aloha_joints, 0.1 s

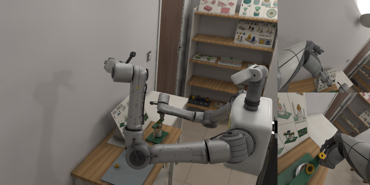R joints 25 35 -13 86 2 -104 87, 630 -517 154, -1 0 -100, 19 -98 0, 25, tips 15 29 133, 28 70 136, 7 71 135, -11 47 60. L joints 71 35 3 105 74 -87 73, 652 109 767, -4 -89 -45, -98 13 -15, 104, tips 9 10 133, 25 -112 135, 7 -113 135, -11 -113 131. Torso joints 856. Base. Camera 101 1242 1252, 34 -83 -44, -92 -39 3
[1.241, 0.616, 0.050, 1.833, 1.298, -1.524, 1.281, 1.00, 0.009, 0.010, 0.133, 0.025, -0.112, 0.135, 0.007, -0.113, 0.135, -0.011, -0.113, 0.131, 0.442, 0.606, -0.232, 1.504, 0.030, -1.814, 1.510, 0.24, 0.015, 0.029, 0.133, 0.028, 0.070, 0.136, 0.007, 0.071, 0.135, -0.011, 0.047, 0.060, 0.856, 0.000, 0.000, 0.000]

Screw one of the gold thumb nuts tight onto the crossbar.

[1.241, 0.615, 0.050, 1.836, 1.298, -1.525, 1.283, 1.00, 0.009, 0.010, 0.133, 0.025, -0.112, 0.135, 0.007, -0.113, 0.135, -0.011, -0.113, 0.131, 0.345, 0.707, -0.246, 1.637, 0.155, -1.604, 1.268, 0.34, 0.014, 0.025, 0.134, 0.026, 0.076, 0.136, 0.007, 0.076, 0.135, -0.011, 0.044, 0.067, 0.856, 0.000, 0.000, 0.000]
